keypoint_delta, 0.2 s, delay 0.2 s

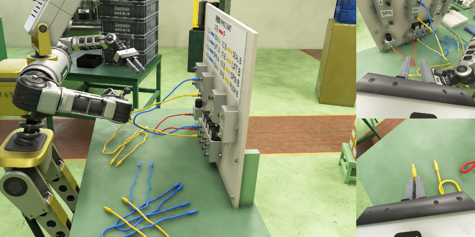R -214 701 1609, 28 74 61, 91 0 -41, 4. L -163 478 1664, 66 51 -55, -64 0 -77, 26. Base. Camera 758, 1 39 92, 100 -3 0

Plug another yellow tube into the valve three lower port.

R454427431546500478532501472 L500500500 B500500500
